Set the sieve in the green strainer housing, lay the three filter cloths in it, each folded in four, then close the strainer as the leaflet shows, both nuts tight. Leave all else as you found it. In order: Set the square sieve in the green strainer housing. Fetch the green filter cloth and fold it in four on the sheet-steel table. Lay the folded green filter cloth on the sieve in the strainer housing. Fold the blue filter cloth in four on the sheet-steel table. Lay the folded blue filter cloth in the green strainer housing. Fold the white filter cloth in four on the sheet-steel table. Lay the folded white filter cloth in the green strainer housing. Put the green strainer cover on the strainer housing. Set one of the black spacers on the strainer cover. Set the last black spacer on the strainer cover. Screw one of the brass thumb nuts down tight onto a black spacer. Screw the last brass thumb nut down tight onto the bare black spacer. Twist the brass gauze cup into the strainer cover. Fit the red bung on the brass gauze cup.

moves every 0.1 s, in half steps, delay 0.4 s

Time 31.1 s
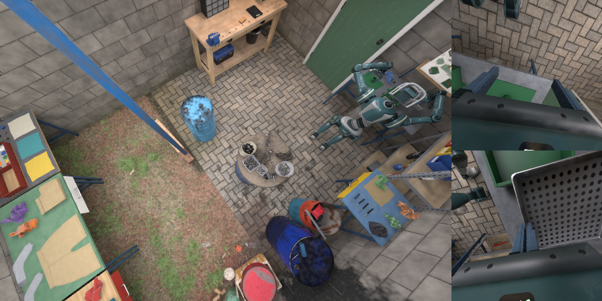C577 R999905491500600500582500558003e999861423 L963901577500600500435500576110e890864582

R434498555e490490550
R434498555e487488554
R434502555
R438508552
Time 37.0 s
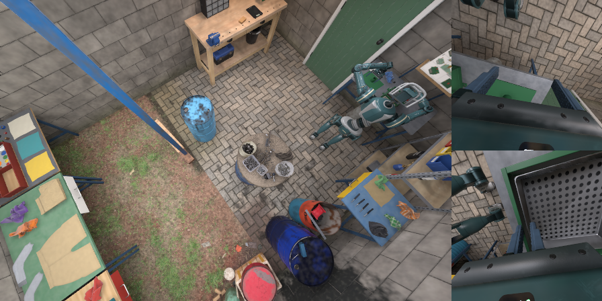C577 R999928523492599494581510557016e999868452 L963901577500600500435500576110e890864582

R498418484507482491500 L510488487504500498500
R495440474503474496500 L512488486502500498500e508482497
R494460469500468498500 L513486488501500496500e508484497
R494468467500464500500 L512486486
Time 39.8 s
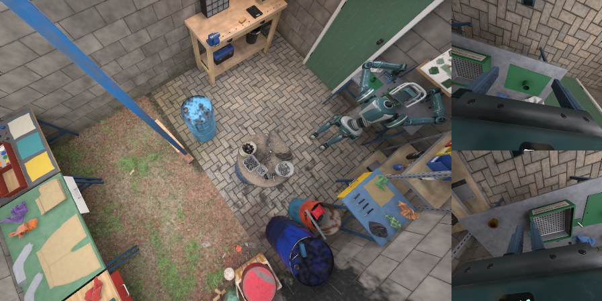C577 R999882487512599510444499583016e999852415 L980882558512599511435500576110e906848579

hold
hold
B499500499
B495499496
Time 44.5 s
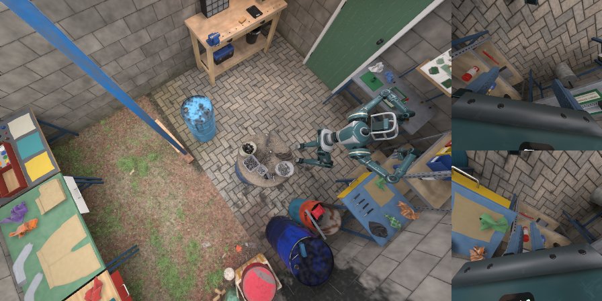C577 R941881317517598497521500598016e891853262 L960881411517599497520500598110e933847482

B504474422
B504475425
B504476429
B503478433
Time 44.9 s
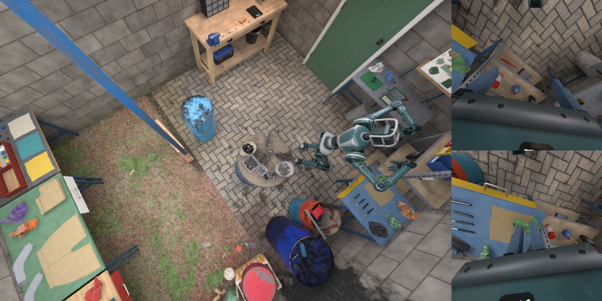C577 R921881287516598493544500590016e859853245 L963881372515599493544500590110e953847448

B503480438
B503481444
B503483451
B503486458
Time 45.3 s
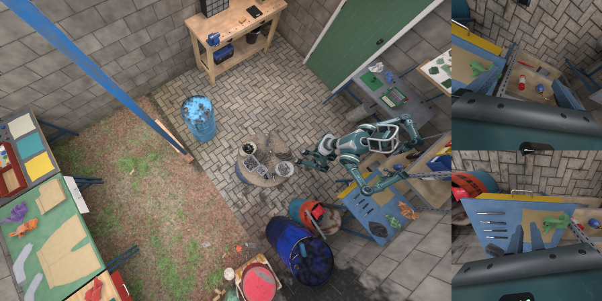C577 R896881263514598489564500577016e826853237 L956881336513599489563500577110e964847412

B502489465
B502492473
B501494482
B501497491
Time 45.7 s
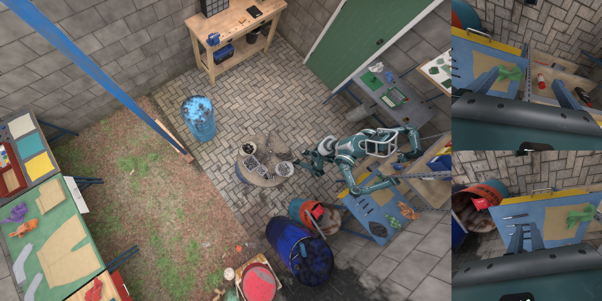C577 R875881250512598487575500566016e800853236 L946881313511599487575500566110e967847384

hold
hold
hold
hold
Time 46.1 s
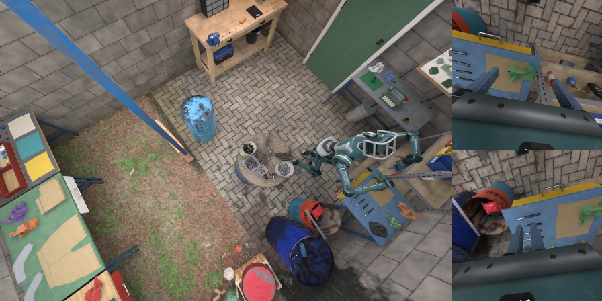C577 R861881244511598486582500558016e787853237 L938881299510599486581500558110e967847371

hold
B497500499
B491501497
B484502495
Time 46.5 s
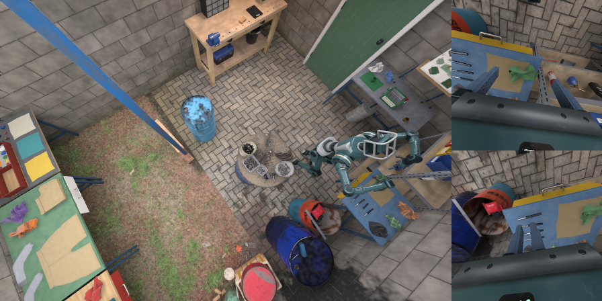C577 R861880244510598486582500558016e787853237 L938881299510599486582500558110e967847370

B477503494
B470503492
B465504490
B460505488
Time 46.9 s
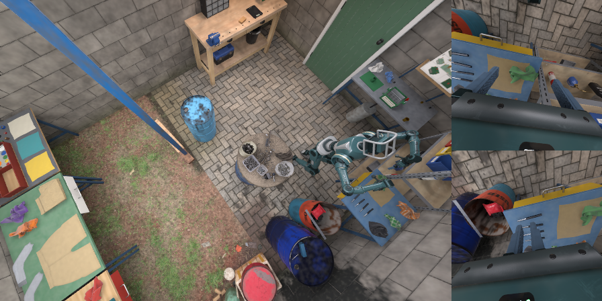C577 R859881246510598486582500557016e785853239 L937881300510599486582500557110e966847371

B454505487
B449506486
B445507484
B441507483
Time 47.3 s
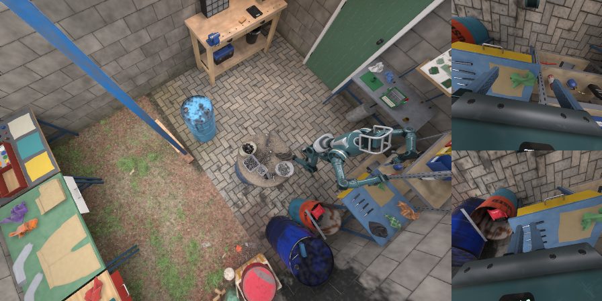C577 R849881258510598486584500555016e777853252 L929881310510599486584500555110e961847379

B438507482
B435508481
B433508481
B431508481
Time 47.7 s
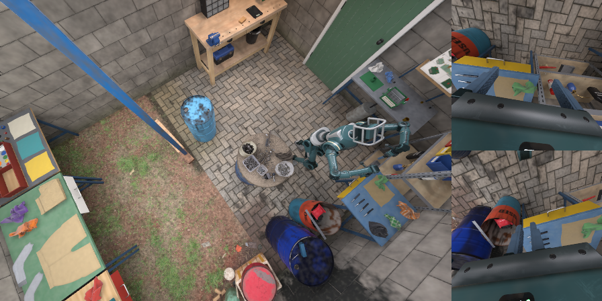C577 R834881279509598485586500551016e762853275 L916881327509599485586500551110e951847394

B430509480
B430509479
B430509480
B431509480
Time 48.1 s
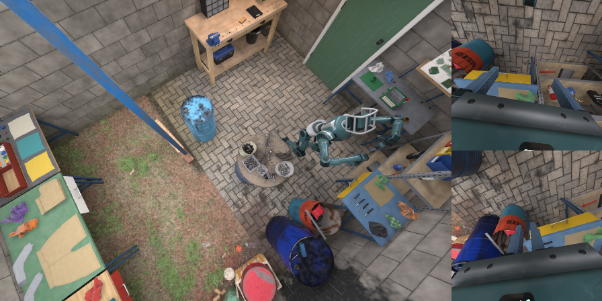C577 R816881306508598485589500546016e744853305 L901881349508599485589500546110e940847413

B432508481
B434508481
B438508482
B441507483
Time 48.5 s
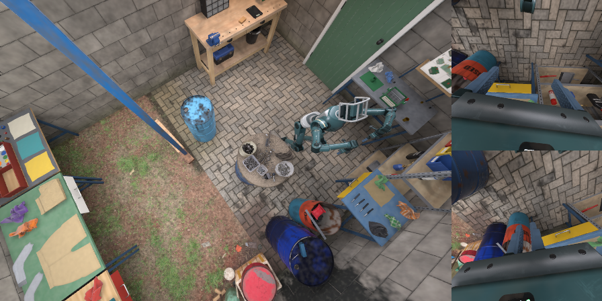C577 R799881336507598484592500540016e727853340 L886881374507599484592500540110e929847435

B444506484
B449506485
B454506487
B458505488
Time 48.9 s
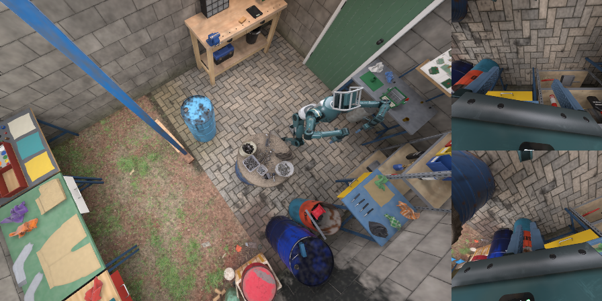C577 R785880364506598484594500535016e713853373 L874881397506599484594500535110e921847456

B464504490
B470503491
B476503493
B482502495
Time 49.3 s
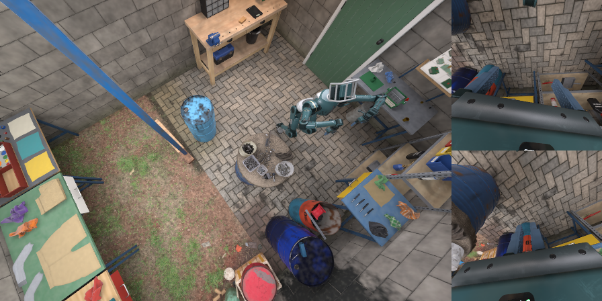C577 R775880387506598483595500530016e703853400 L865881416505599484595500531110e914847473

B489501497
hold
B499499498
B498496495
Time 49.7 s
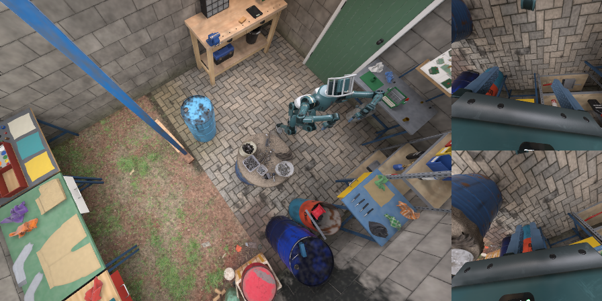C577 R770880400505598483596500528016e698853416 L861880426505599484596500528110e911847484

B496493490
B495491486
B493488482
B492485478
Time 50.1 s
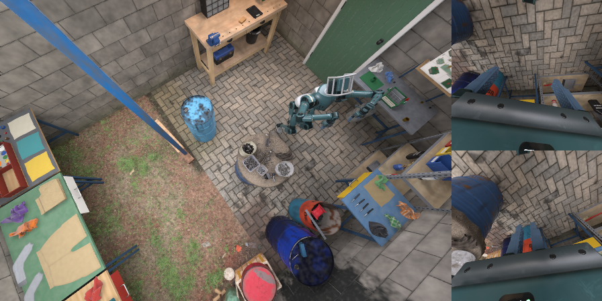C577 R768881401505598483596500527016e696853419 L860881427505599484596500527110e910847486

B490483474
B489480470
B488478467
B486476463
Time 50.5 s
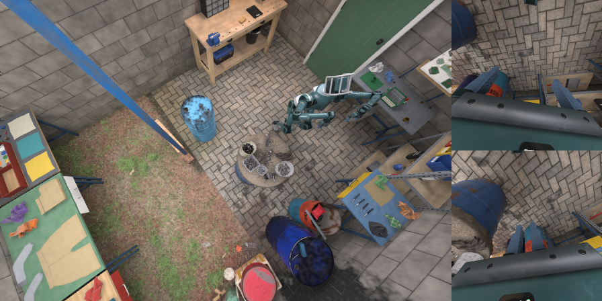C577 R758881404504598483597500523016e688853424 L851881425504599483597500523110e905847481

B485474460
B484472458
B483470455
B482468452
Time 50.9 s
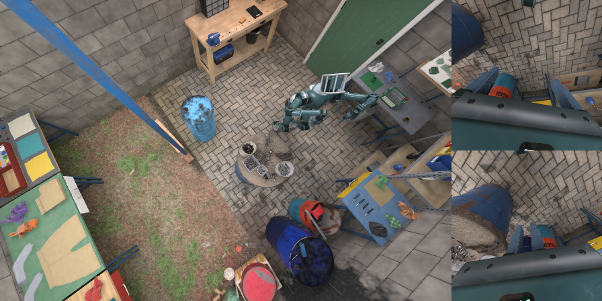C577 R738881409503598483599500513016e672853436 L832881422502599483599500513110e892847473

B481467450
B480466448
B479465446
B479464445
